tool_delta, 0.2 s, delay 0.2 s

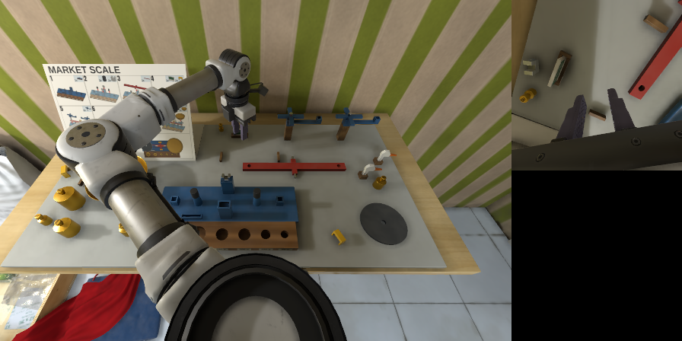R -52 492 542, 1 100 -1, 65 -1 -76, 32. Base. Head 0 52. Camera 587, 0 79 61, 100 0 0

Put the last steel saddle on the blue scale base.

R548408519501499537500 E500500
